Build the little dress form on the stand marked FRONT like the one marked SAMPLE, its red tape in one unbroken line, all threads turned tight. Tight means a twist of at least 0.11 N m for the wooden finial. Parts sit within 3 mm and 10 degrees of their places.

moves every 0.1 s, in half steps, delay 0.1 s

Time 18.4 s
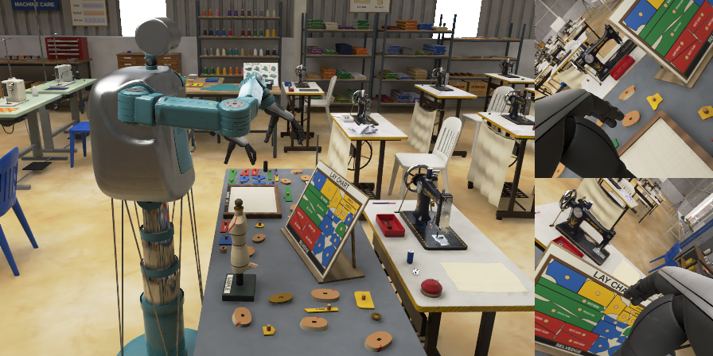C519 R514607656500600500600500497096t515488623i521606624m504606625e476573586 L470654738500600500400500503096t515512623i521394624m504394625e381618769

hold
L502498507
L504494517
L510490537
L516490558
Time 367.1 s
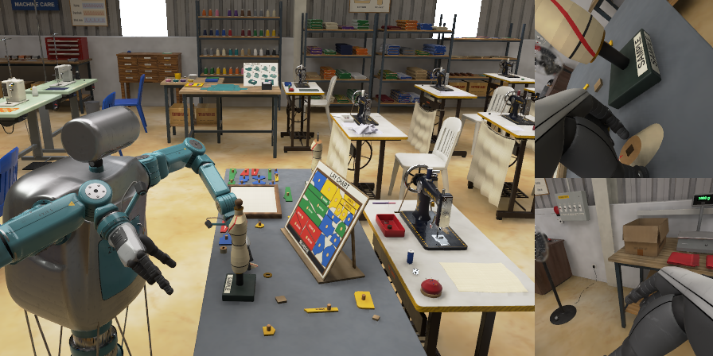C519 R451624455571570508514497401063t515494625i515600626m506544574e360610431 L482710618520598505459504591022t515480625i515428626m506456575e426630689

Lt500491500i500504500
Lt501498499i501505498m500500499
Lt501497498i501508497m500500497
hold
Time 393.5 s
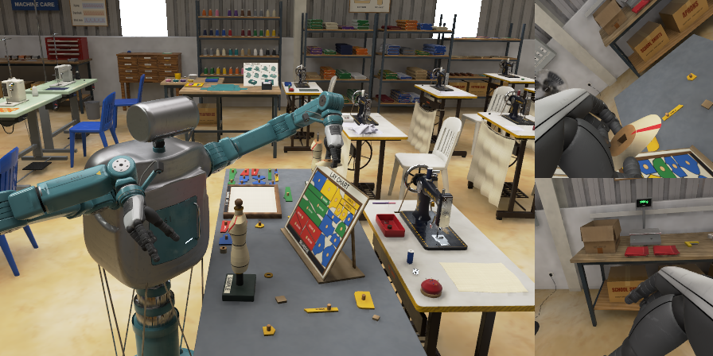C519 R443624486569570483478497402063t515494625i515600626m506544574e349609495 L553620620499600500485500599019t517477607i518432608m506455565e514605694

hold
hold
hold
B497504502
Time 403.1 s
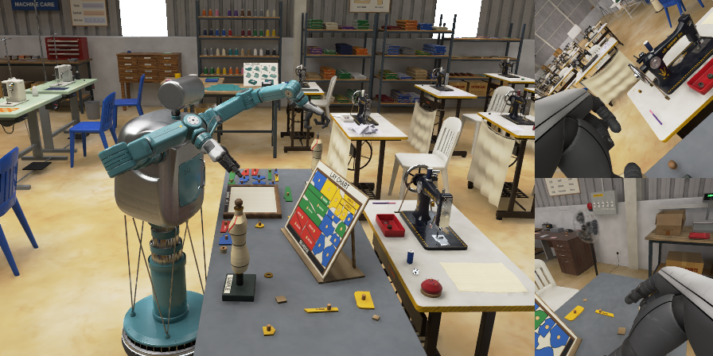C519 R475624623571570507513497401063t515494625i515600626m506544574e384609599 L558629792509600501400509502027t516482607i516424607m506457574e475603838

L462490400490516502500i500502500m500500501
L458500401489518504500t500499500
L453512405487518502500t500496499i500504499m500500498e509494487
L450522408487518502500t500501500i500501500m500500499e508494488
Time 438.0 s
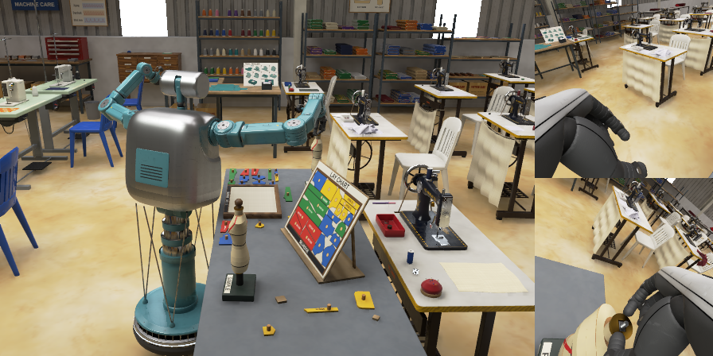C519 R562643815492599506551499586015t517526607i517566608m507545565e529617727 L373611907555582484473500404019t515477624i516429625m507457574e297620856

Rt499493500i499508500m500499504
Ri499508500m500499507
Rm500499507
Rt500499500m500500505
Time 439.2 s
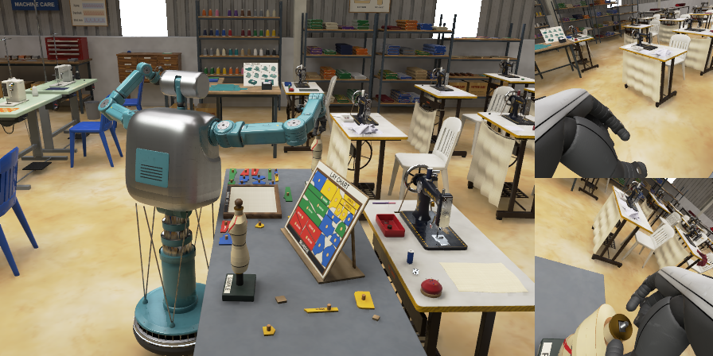C519 R562643815492599506551499586026t517518607i516576608m506543574e529617727 L373611907555582484473500404019t515477624i516429625m507457574e297620856

hold
hold
R500498500
hold
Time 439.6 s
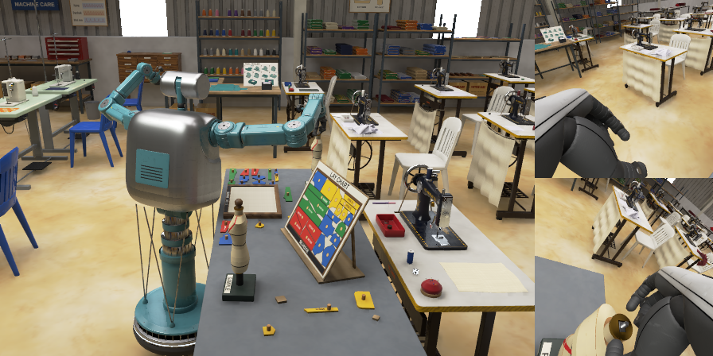C519 R563643815492600506551499586026t517518607i516576608m506543574e529619728 L373612907555582484473500404019t515477624i516429625m507457574e297620857

hold
hold
hold
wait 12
R507492495
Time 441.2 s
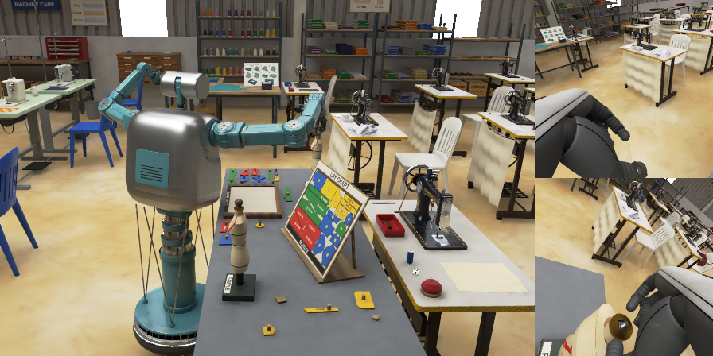C519 R562643815492599506551499586026t516518607i516576608m506543574e529619728 L373611907555582484473500404019t515477624i516429625m507457574e297620856

R515486489
R532482478500502500500
R548488465
R560512457498502499500
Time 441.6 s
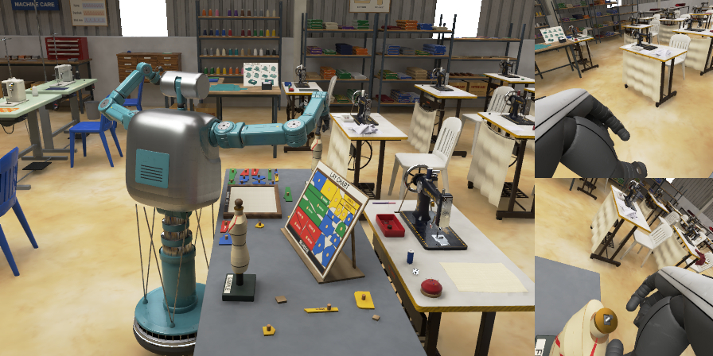C519 R567640812492599506552499586026t516518607i516576608m506543574e529619728 L373611907555582484473500404019t515477624i516429625m507457574e297620856

R566540456497502497500t500502500i500498500
R564566465495504496500i500497499
R558582475497504495500i500498500
R548592483497502495500t500502499i500498499
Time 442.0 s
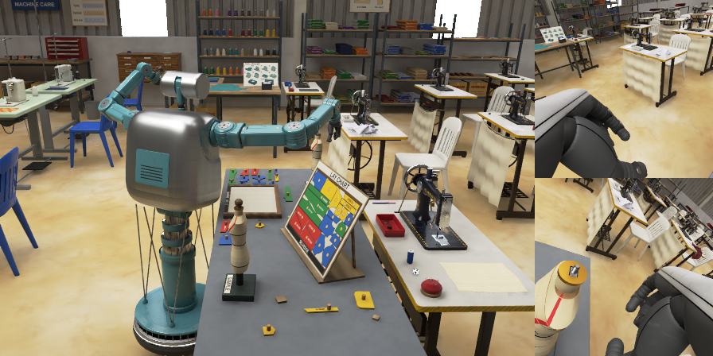C519 R581650803494600504553500585024t517520607i516573607m506543574e529620726 L373611907555582484473500404019t515477624i516429625m507457574e297620856

R540596490497500495500t500501500i500500501
R529600496497500495500i500501500
R524602499497500495500i500501500
R518604500497498495500
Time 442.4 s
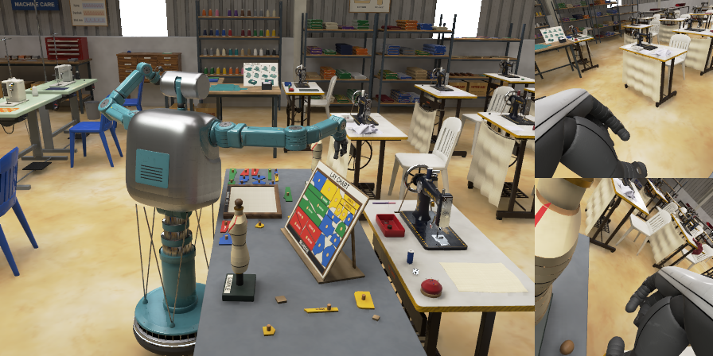C519 R589671801497600502554500584023t517521607i516573608m506544574e529624727 L373611907555582484473500404019t515477624i516429625m507457574e297620856

R513602500
R507594501500500497500e504510517
R504582501500500497500
R503556503
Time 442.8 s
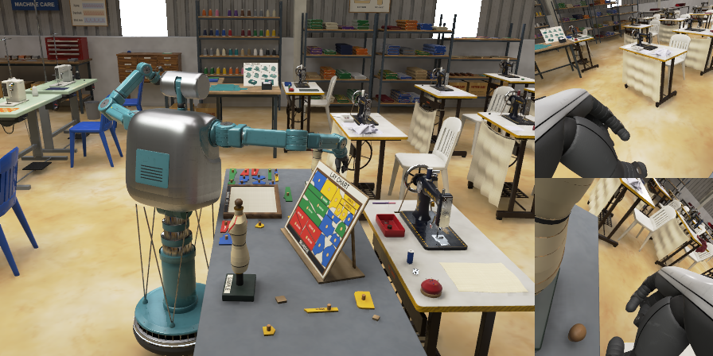C519 R591691801499600500553500585023t517521607i517574607m506544574e530627731 L373611907555582484473500404019t515477624i516429625m507457574e297620856

R501538498
R500516500
hold
hold
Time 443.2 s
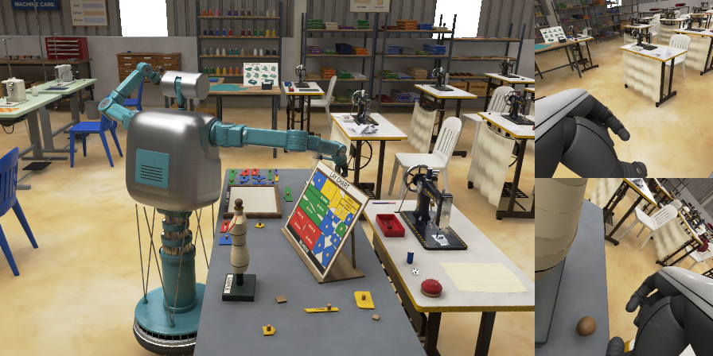C519 R591698802500600500553500585023t517521607i517574607m506544574e531629733 L373611907555582484473500404019t515477624i516429625m507457574e297620856

hold
R500500500t500498503i500503506m499500504
Rt502490513i501513515m499504522
Rt500479517i504527515m498527543
Rt498473512i506526509m500552544
Rt499478504i505513503m500551527
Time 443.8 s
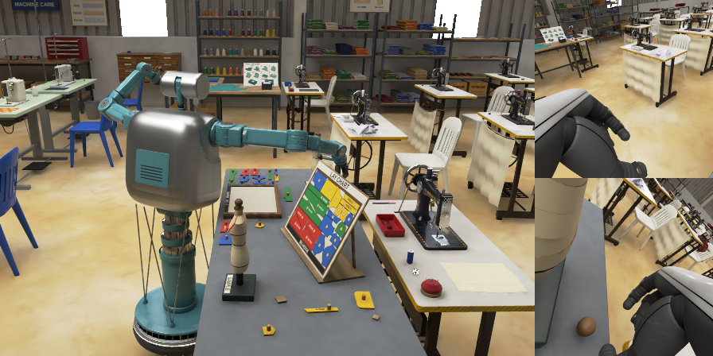C519 R591698802500600500553500585043t518510620i517589622m505548599e531629733 L373611907555582484473500404019t515477624i516429625m507457574e297620856

Ri504502500m502533507
Rt499496499i502501500m501518500
Rt499498499
hold
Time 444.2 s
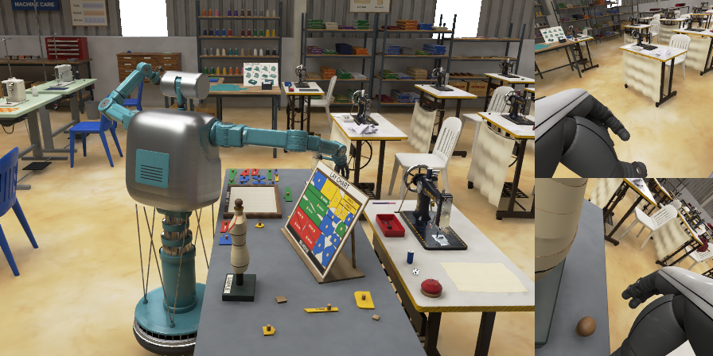C519 R591698802500600500553500585096t516489623i523603625m506601626e531629733 L373611907555582484473500404019t515477624i516429625m507457574e297620856

hold
Rt500508502i500498501m501498500
Rt500514502i500492501m501492500
Rt499516501i500489501m500489500
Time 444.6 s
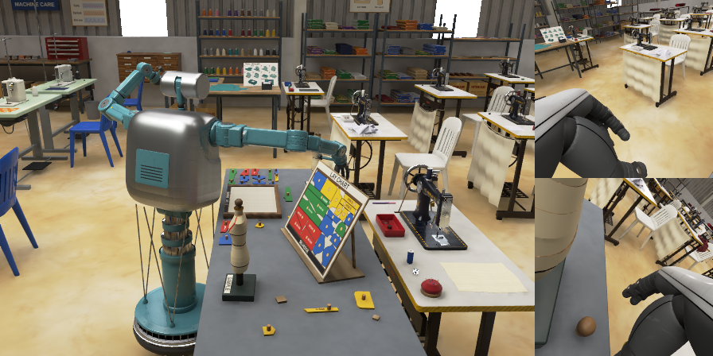C519 R591698802500600500553500585096t516492624i524604625m506605626e531629733 L373611907555582484473500404019t515477624i516429625m507457574e297620856

Rt499512500i500488500m500489500
Rt500510500i500489500m500489500
Rt500512500i500489500m500488500
Rt500513500i500489500m500488500
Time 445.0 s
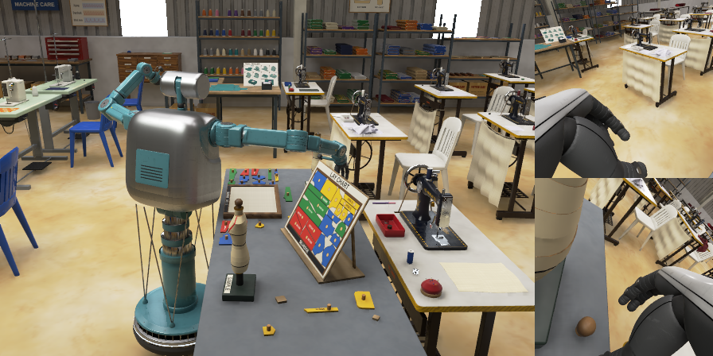C519 R591698802500600500553500585066t515508625i523588626m507590626e531629733 L373611907555582484473500404019t515477624i516429625m507457574e297620856

Ri500489500m500488500
Rt500502500i500490500m500489500
Rt500502500i500495500m500494500
Rt500500499i500499500m500499500
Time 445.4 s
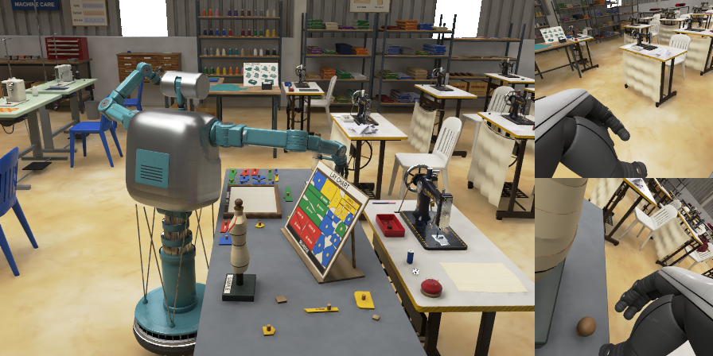C519 R591698802500600500553500585042t515518625i523575626m506575626e531629733 L373611907555582484473500404019t515477624i516429625m507457574e297620856

Rt500506499i500497499m500498499
R499500502t500499500i500499500m500499500
R493504505t500503500i500497500m500497500
R487510510t500499500i500501500m500499500
R478520513
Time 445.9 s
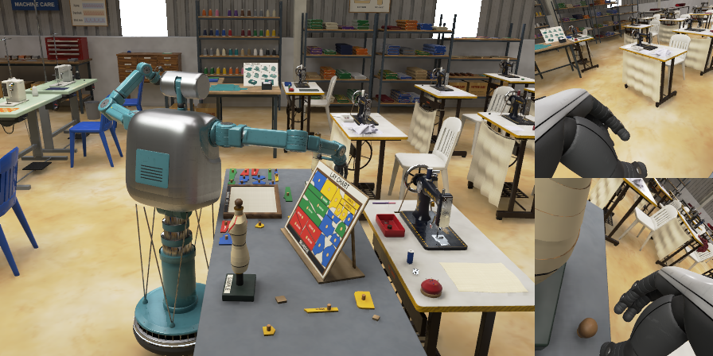C519 R591698802500600500553500585037t515520624i523573625m506573625e531629733 L373611907555582484473500404019t515477624i516429625m507457574e297620856

R477528515m500501500
R484534510
R492536506
R497530503
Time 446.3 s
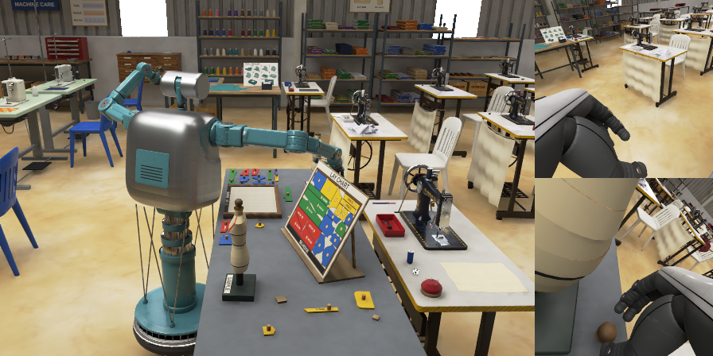C519 R587705805500600500553500585038t515520624i523574625m506573625e531630734 L373611907555582484473500404019t515477624i516429625m507457574e297620856

R499520502
R500510500
hold
hold
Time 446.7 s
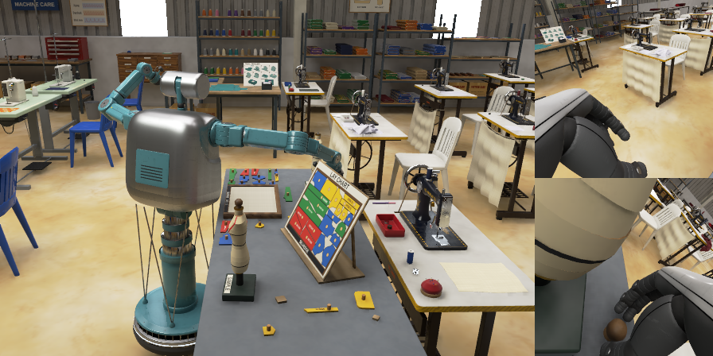C519 R587709805500600500553500585038t515520624i523574625m506573625e531631736 L373611907555582484473500404019t515477624i516429625m507457574e297620856

Rt500502500i500498500m500497500
Rt500504500i500496500m500495500
Ri500496500m500495500
Rt500504500i500496500m500495500
Ri500496500m500495500
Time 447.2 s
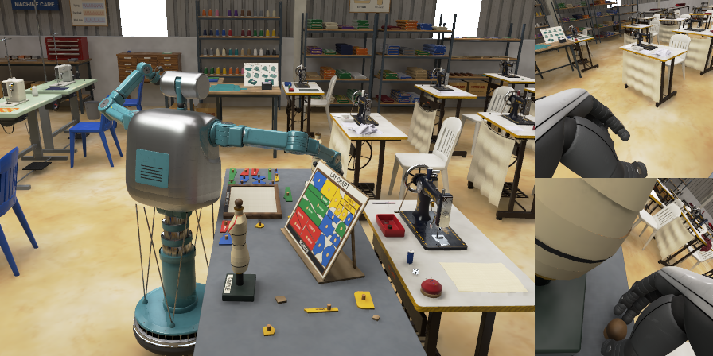C519 R587709805500600500553500585030t515524624i523570625m506568625e531631736 L373611907555582484473500404019t515477624i516429625m507457574e297620856

Rt500503500i500496500m500495500
Rt500503500i500496500m500495500
Rt500503500i500496500m500495500
Rt500504500i500496500m500495500
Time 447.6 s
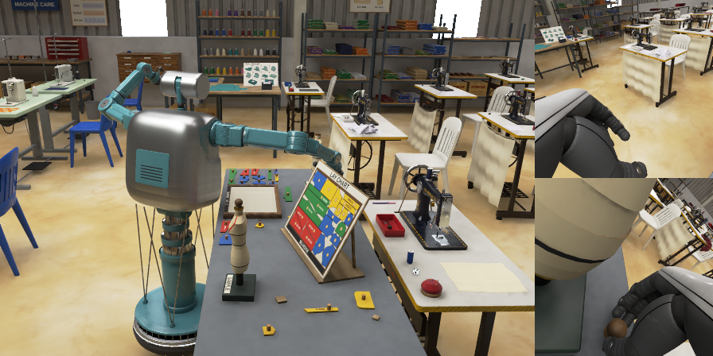C519 R587709805500600500553500585022t515527624i523565625m506563626e531631736 L373611907555582484473500404019t515477624i516429625m507457574e297620856

Rt500499500i500495500m500500499
Ri500495500
Ri500497500m500501499
Rt500507499i500500499m500496499
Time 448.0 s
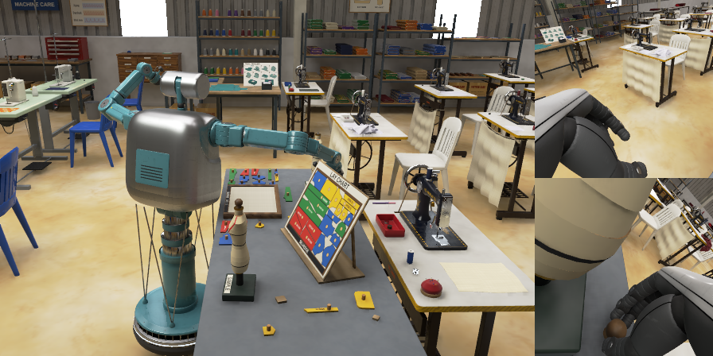C519 R587708805500600500553500585020t515526624i524560626m506562625e531631736 L373611907555582484473500404019t515477624i516429625m507457574e297620856

Rt501512498i500499499m500494499
Rt501508499i500500499m500496500
Ri499497499m500496499
Rt500507498
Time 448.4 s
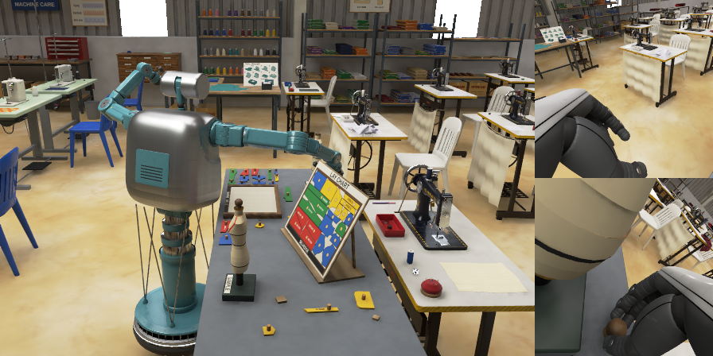C519 R587708805500600500553500585018t515528624i524561625m507561626e531631736 L373611907555582484473500404019t515477624i516429625m507457574e297620856

Rt500508498i499496499m499495498
hold
R500498500
R500490500m500495498
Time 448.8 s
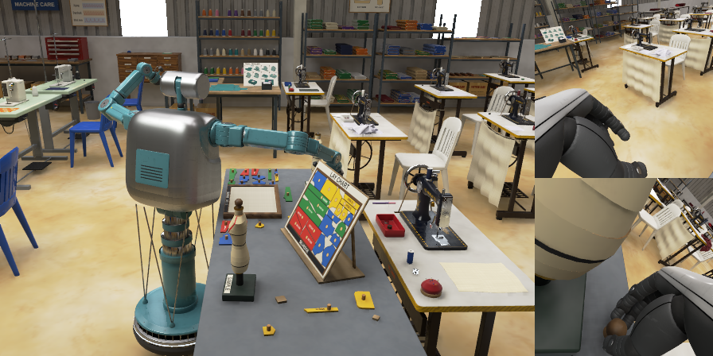C519 R587708805500600500553500585017t515528624i523561625m506560625e531631736 L373611907555582484473500404019t515477624i516429625m507457574e297620856

R500476497
R498452496
R496428492t501509498
R495408488500496500500
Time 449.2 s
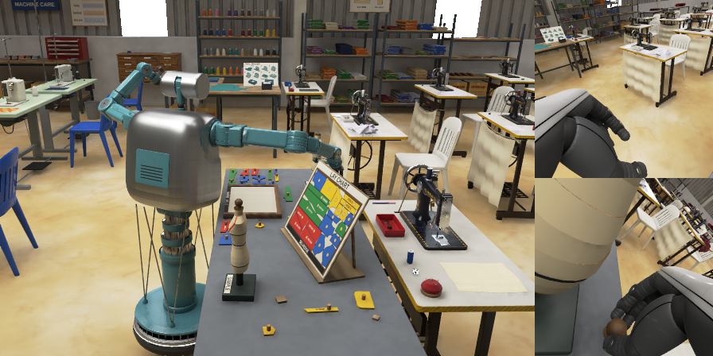C519 R586701804500600500553500585017t515528624i523561625m506560625e531630733 L373611907555582484473500404019t515477624i516429625m507457574e297620856

R493394484500490500500m500494498
R490388481500486500500t500511497i500496499m500494497
R488388480500484500500i499495499
R484390481499478502500m500494497
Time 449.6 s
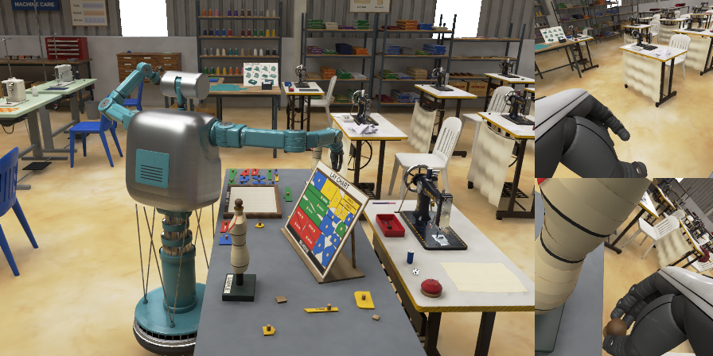C519 R584679801501600500546499589017t516529624i524561625m506560625e529626725 L373611907555582484473500404019t515477624i516429625m507457574e297620856

R485390484499474502500
R482390490499472502500
R480392499500468500500
R474394515500464500500e509466539 Le499500502
